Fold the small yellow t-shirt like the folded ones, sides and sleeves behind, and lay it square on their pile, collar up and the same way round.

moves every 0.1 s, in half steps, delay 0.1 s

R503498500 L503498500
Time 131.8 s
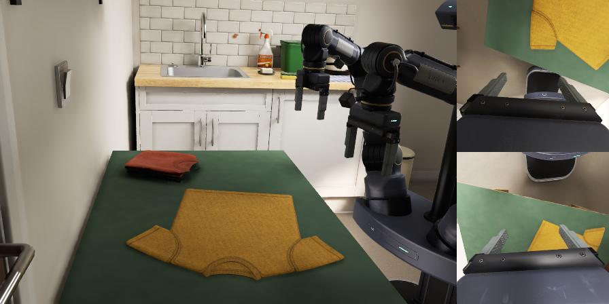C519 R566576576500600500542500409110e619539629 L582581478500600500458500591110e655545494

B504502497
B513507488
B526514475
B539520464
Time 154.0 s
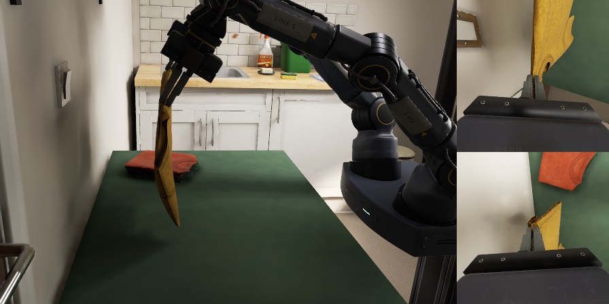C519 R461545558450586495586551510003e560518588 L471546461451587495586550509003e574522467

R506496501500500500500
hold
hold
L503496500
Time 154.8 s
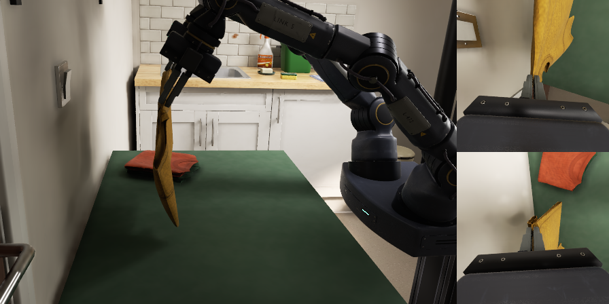C519 R460545558450586494586550510003e560518588 L471547461451587495587549509003e574522467

hold
hold
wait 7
R504500502500500507500 L504494499499498508500
R504500502499500513500 L506492501499498516500
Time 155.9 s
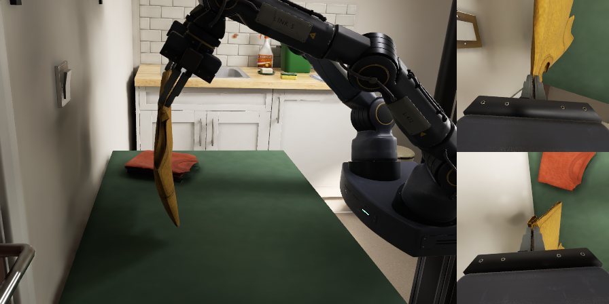C519 R460545558449586495585551510003e561517589 L471546461449586494586551509003e575521466

R507498503498500518500 L508490501498498518500
R506494501497500520500 L506488501499500520500
R503488500497500520500 L504484499498500521500
R503478500498500521500 L503478500498500521500
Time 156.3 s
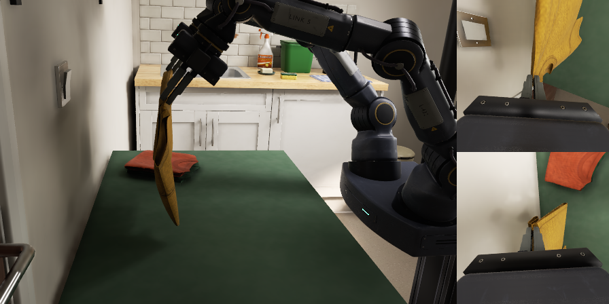C519 R461545559440579493579561509003e566512594 L472545461439579493579561509003e583515462

R503478500498500521500 L503478500498500521500
R506482501498500518500 L506484501498500518500
R510496503 L511494502
R518504505500500500500 L517506503
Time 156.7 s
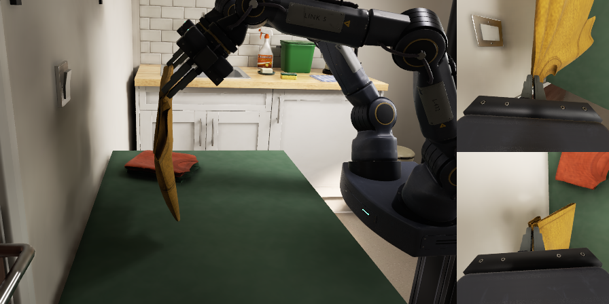C519 R461541559430571492570571508003e572508598 L472541461430571492570571508003e591510460

R525514507 L524514503500500497500
R529518507501500494500 L531520505501500494500
R532522507501500494500 L532520507501500494500
R533524506501500494500 L532524507500500493500
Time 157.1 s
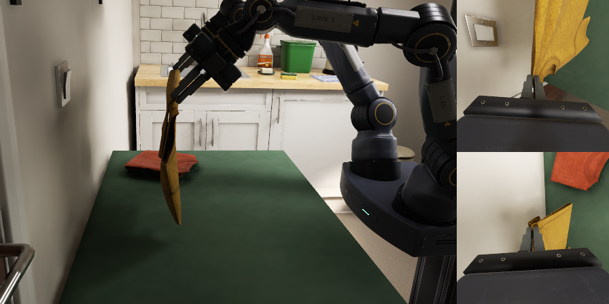C519 R466545560432573493572569508003e576506600 L477545462431572493572569508003e595508459

R535528507501500494500 L536528506500500493500
R537530508501500492500 L539532507500500493500
R540536508500500490500 L539534507501500492500
R543538509501500492500 L540538508501500492500
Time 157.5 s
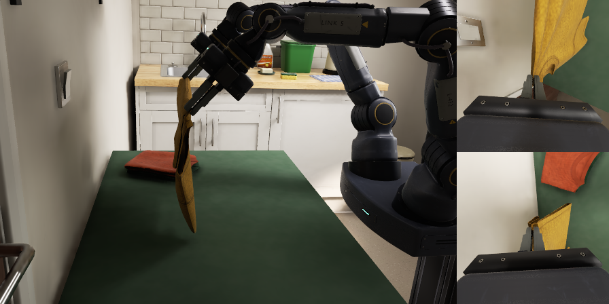C519 R473551561435576493576565508003e580504602 L484551464435576493575566508003e600505458

R543542509501500492500 L543542509501500492500
R546544509500500493500 L546544509501500492500
R547548508500500493500 L547546508501500492500
R550550509501500492500 L550550509500500493500
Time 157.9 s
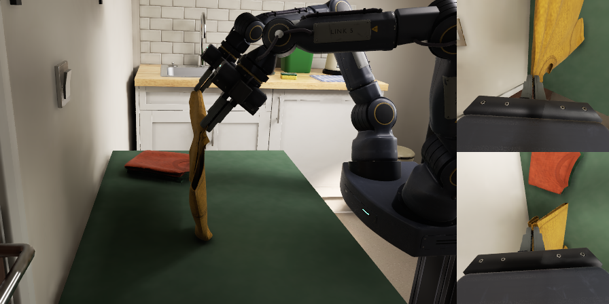C519 R482561563440580493579561509003e584503605 L493561466440579494579561509003e605504457

R550550509501500492500 L550550509500500493500
R551552510501500492500 L551554510500500490500
R551554510500500490500 L551552510500500490500
R552556512500500490500 L554556511500500490500
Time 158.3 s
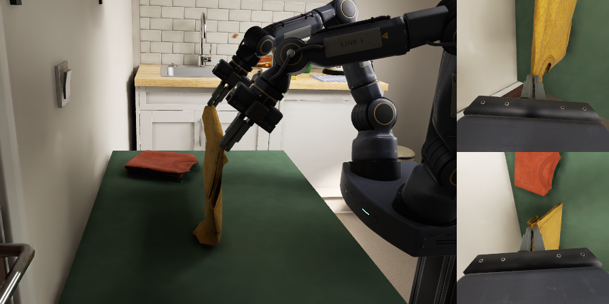C519 R492572565445583494583556509003e589501607 L503572467444583494582556509003e609502457

R552554512501500492500 L553554509501500492500
R553552509501500492500 L553552509501500492500
R550550509501500492500 L551552510501500492500
R550550509501500492500 L550550512501500492500
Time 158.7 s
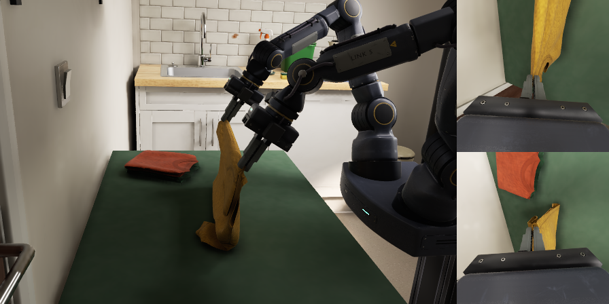C519 R503583567450586494586550509003e592500609 L513583469449586494586551509003e613501457

R551552510501500492500 L550550509501500492500
R549548510501500492500 L550546509501500492500
R549546510501500492500 L549546510501500492500
R549546510500500493500 L549546510500500493500
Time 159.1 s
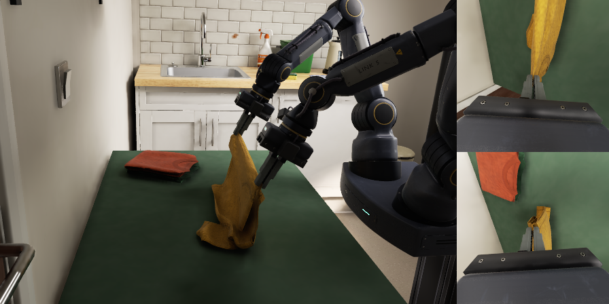C519 R513594569455589495589545510003e594500609 L523594471454589495588546510003e615500457

R549546510500500493500 L549548510500500493500
R549546510501500492500 L549546510500500493500
R549546510501500492500 L549546510501500492500
R549546510501500492500 L549546510501500492500
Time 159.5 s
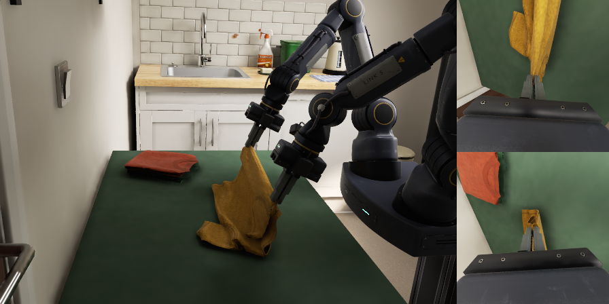C519 R524605571460592496591540510003e594500609 L534605474459591496591541510003e614500458

R551546510501500492500 L550546509501500492500
R550546509500500493500 L551546510501500492500
R549546510500500493500 L550546509500500493500
R549546510501500492500 L549546510499500491500
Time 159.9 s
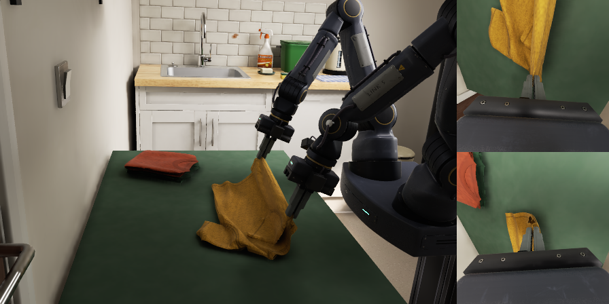C519 R532614573464593496593536510003e593500609 L543614476464593497593536510003e613500458

R551548510501500492500 L550548512500500490500
R551546510501500492500 L551548510501500492500
R550546512 L550546509501500492500
R549546510501500494500 L550546509500500493500
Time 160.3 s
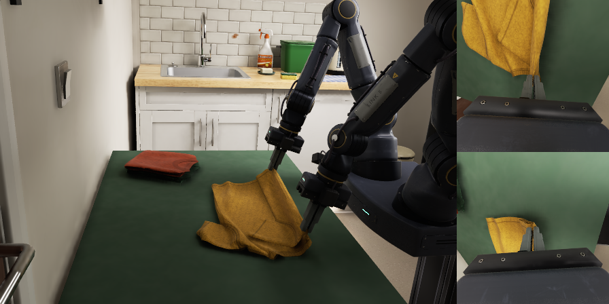C519 R542624575470595497595530510003e590501606 L553624478469595497595531510003e608501461

R550546509501500492500 L551546510500500493500
R549542510501500492500e463516489 L547542511500500493500e459510529
R533528506e473514497 L532528507e472510515
Le489506505
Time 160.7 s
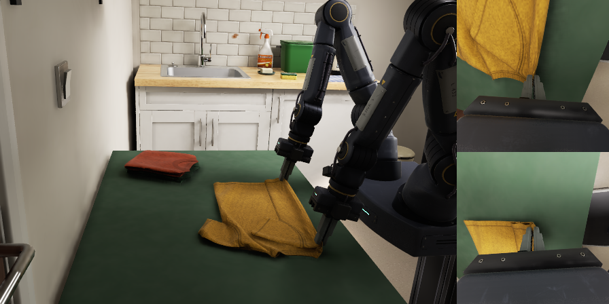C519 R552633577474597497596526511003e583503603 L563633480474597497596526510003e601502467

R503502500
hold
hold
hold
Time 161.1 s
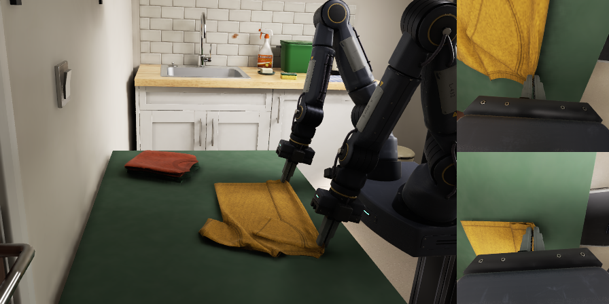C519 R552633577474597497596526511003e582504603 L563633480474597497596526510003e600503467

hold
L503502500
hold
hold
L502500499
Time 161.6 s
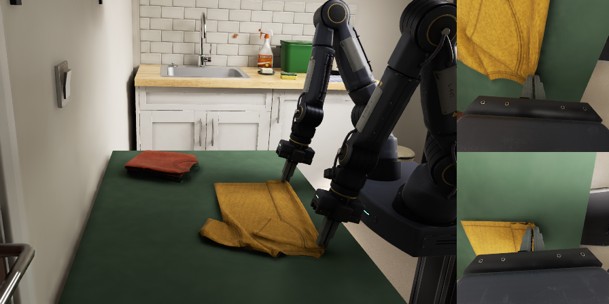C519 R552633577474597497596526511003e582504603 L563634480474597497596526510003e599503467

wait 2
R506500501500500497500 L508500501502498499500
R510500500501500494500 L516500501502498496500
R514500502501500494500 L520500501501498494500
R517500503501498494500 L521500502501498494500
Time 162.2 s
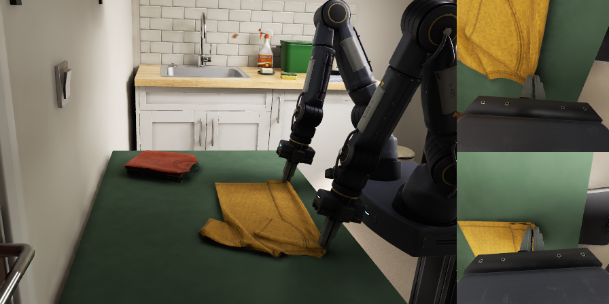C519 R553633577476597497597524511003e582503602 L565634480476597497596524511003e600503467

R517500503501498494500 L521502502501498494500
R516502501501500494500 L521502502501498494500
R516502501501500494500 L521502502501500494500
R516502501 L518500502501500494500
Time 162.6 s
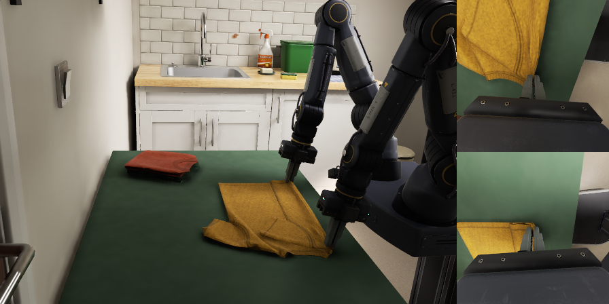C519 R556634577480598498597520512003e583503602 L569634480479598498597521513003e601502466

R510500500500500497500
hold
hold
hold
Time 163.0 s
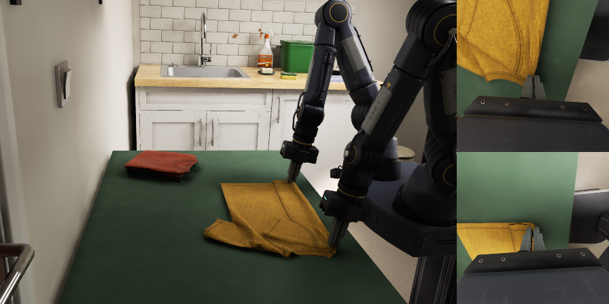C519 R558634578482598498598518512003e583503603 L570634480481598498597519513003e602502465

L503500500
hold
hold
R504500499
hold
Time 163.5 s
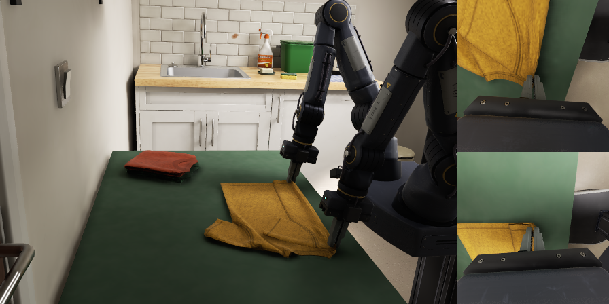C519 R558634578482598498598519512003e583503603 L570634480481598498597519513003e601502466

hold
hold
hold
R500498500500498500510 L501500502498500501510
R501498502498498501515 L501500502498500501515
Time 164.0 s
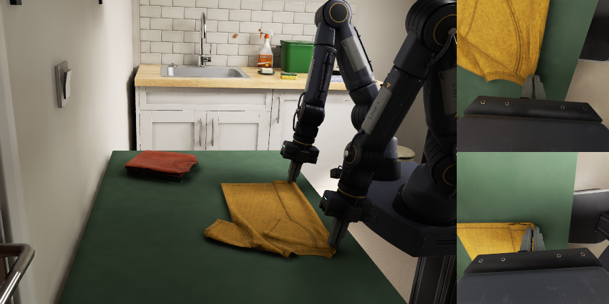C519 R558634577482598498598519512003e583503603 L570634480481598498597519513003e601502466

hold
R504500502500500500521 L503500500502500499514
R503500500500500497500 L506498501500500497500
R506498501502500496500 L507496500
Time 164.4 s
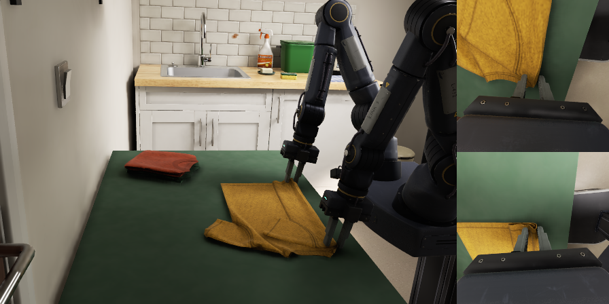C519 R558634578481598497597519513024e583503603 L570634481481598498597519513024e601502466

R511494502501500494500 L510494500499500496500
R516490501501500492500 L514492502501500492500
R517486503501500492500 L517488503500500490500
R516484501501500492503 L518482502500500490503
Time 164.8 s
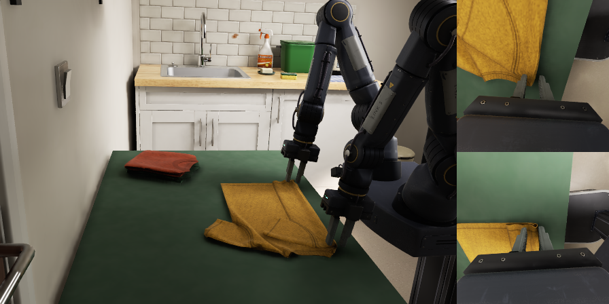C519 R560633578485599498598515513024e585503605 L572633481485599498598515513024e603502463

R514480502501500492500 L513478501501500492500
R508472501500500490507 L508472501501500492506
R503462500500500490500 L503464500501500492500
R500456500500500493504 L500456500501500492504
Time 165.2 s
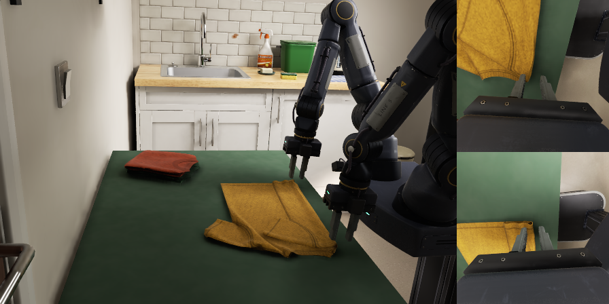C519 R562629578492600499599508513031e590502609 L575629481491600498599509513030e609501459

R497452500501500494500 L497452500501500494500
R493448497501500494500 L493448500501500494500
R486446498501500494500 L487446499501500494500
R478444496499500496505 L478444496501500494505
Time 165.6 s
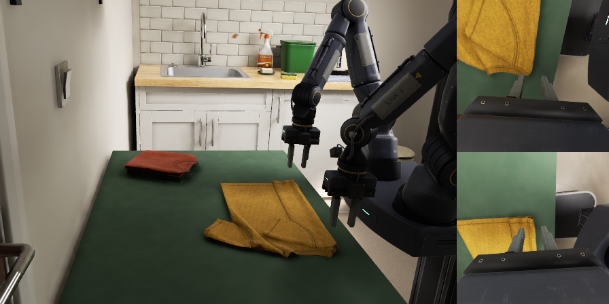C519 R561619578497600499599503513035e599500613 L574619481496600499599504513034e619499457

R469440495499500496500 L469440495
R469444495 L468444496500500497500
R479462498 L479462498
hold
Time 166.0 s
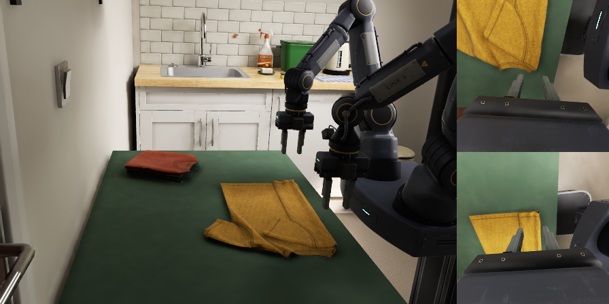C519 R555607577500600499599500513040e604499614 L568607480499600500599501513039e624499457

R500498500 L500498500
hold
R499500498 L497500500
R483500497 L473500504
